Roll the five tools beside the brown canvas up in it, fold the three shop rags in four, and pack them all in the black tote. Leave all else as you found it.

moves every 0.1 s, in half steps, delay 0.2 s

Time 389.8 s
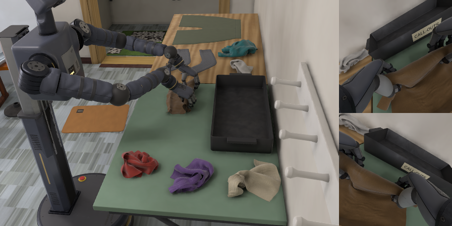C533 R510743647505598520599499485006t516541622i521562624m504562624r488564621l472562609e438684574 L516744683498598480401501515019t516468623i521434625m504434625r487437622l473429609e420689730

R498488500500500502500t501513495i499490497m500497499 L500484500t500490497i500506499m500504499r500502500
R498492498t502513494i499489497m500497499r500499500 L498488498t500489496i500507498m500505498
R498494498t502515494i500488497m500496499l500499500 Lt500488496i500507498r500503499
Rt502515493i500488496 Lt500487496i500507498m500506498
Rt502516493i500487496r500499500 Lt500487496i500507498r500503499l500501500
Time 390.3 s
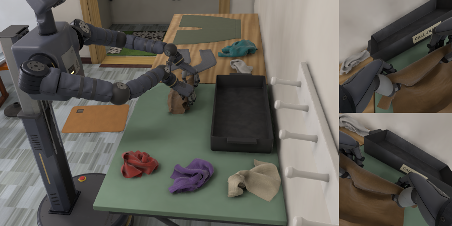C533 R510741647504598520599499485003t515543622i520563625m504560624r488563621l472560609e439683573 L516741683497598480401500515014t517465623i521436625m504434626r487437623l473430609e420688731

R498496500t502517492i499486496m500496499 Lt500486495i499507498
Rt502518491r500499500 Lt500485495i499508498m501507498
Rt503519491i499485495m501496498r500499500l500499500 Lt500484494
Rt503520491i500484495m501495498r500498500 Lt500483493i500509497r501504499l500501500
Rt503521490i500483494 L498494500t501482493i500510497m500508497r501505498
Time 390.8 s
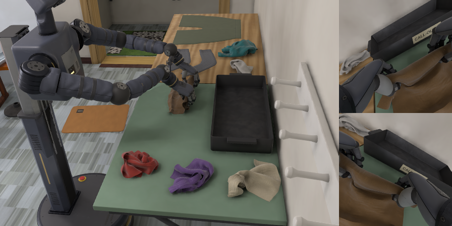C533 R510740647504598520599500485001t515544621i521563625m504558624r488562621l472560609e439683573 L516741683497598479401501515011t517463623i520438624m504435626r487437622l473430609e420688731

Rt503522489r500498500 Lt501482493
R498496500t503523488i499482493m500495497r500498500 Lt501481492i500510497m500508497l500501500
Rm500494497 Lt501480492i500510497m500508497
Rt503524487i498481493r500498499 Lt501479491i500511496
Rt503525487r500498499 Lt501479490m500508497l500501500
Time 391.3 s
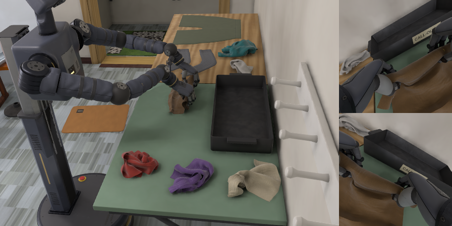C533 R510740647504598520599500485000t516545621i522563625m504558624r488559621l472559609e439683573 L516741683497598479401501515007t517461622i521440624m504437625r488438622l473431609e420688731

Rt503525486i498480493 Lt501478490i499511496
Rt504526485i499479492m500494497 Lt501478490i499511496m501508497
R498498498500500498500r500499500 Lt502477489i499512496m501508497l500501500
Lt502476488i499513495m501509496
Li500514494l500501500
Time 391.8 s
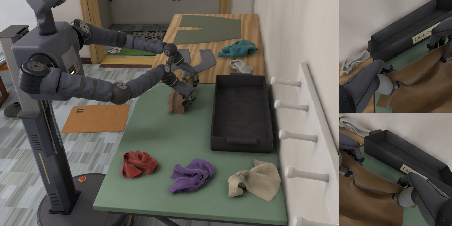C533 R510740647503598520599500485000t516546621i520563625m504557624r488557620l472559609e439683573 L516741682498598480401501515002t517458621i521442624m504439625r488438622l473432609e420688731

Rr500499500 Lt502475486i500515494r500505498l500501500
Ri499478492 Lt502474486m500509497l500502500
Rr500499500 Lt502473485i499516493
Rr500499500
Lt502473485i499517493m500509496l499501500
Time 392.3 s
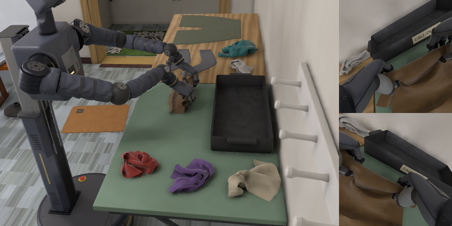C533 R510740647504598520599499485000t517547620i520564625m504557623r488556620l472559609e439683573 L516741682498598479401501515000t518457621i521442624m505441624r487440621l473434609e420688731

Rr500499500 Li498517493l499501500
R499494496 L498492502l500502500
R499486496r500499500 L500484500t502472485m500509496
R501476496500500498500r500498500 L502474502500498500500i499518493l500502500
R505466495500498498500 L504462501t503472484
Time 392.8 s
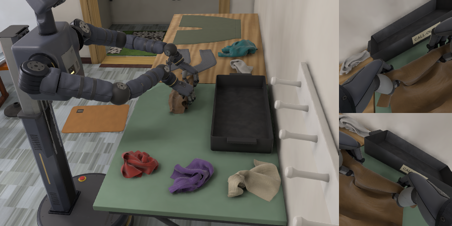C533 R510740647504598520599499485000t517547620i520564625m504557623r488555620l472559609e439683573 L516740682497598479401501515000t517456621i521441624m504442624r487440621l473436609e420688731

R508460493500498498500 L506456501500498498500i500519492m501510496l500502500
R508458493r500498500 L508454502
R509460494500498498500e510476490 L510456502498496498500l500502500
R511460494501498496500r500499500e515466489 L512456501
R514460493r500501500e514462491 L512456501l500502500
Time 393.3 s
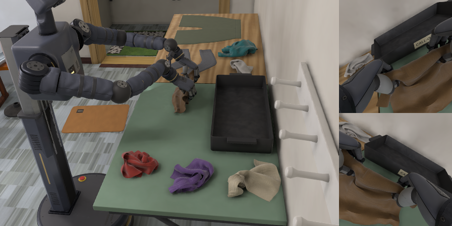C533 R511732647504598521599499486000t517547620i520564625m504557623r488553620l472559609e441680572 L517732682498598479401501514000t517456622i520441625m504442624r487440621l473439609e421685731

R516460493499500496500r500502501e509470496 L515456499500498498500
R518460492499498496500r500501500e507478497 L518458500t503471484l500502500
R520460492r500499500e506478499 L520460500500498498500
R522462492500500498500e505476503 L521460498501498496500l500502500
R522464492499500496500 L523462499m500510496
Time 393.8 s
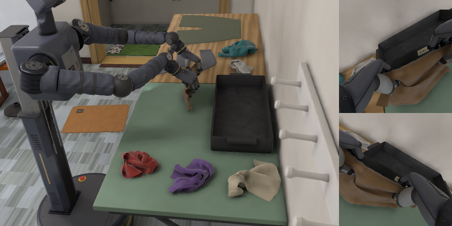C533 R516722646507598520599496488000t518547620i520564625m504556623r488554621l472559609e443672571 L521723681500598479401503513000t517456622i520441625m505442624r487440621l473441609e425683730

R522466492r500501500 L525462499498498498500l500502499
R522468492501500496500 L522466501498498498500l500502499
R520472492 L520470500i500520492
R516478491r500498499 L518476500500498498500
R512482492r501497499e504482503 L514482501
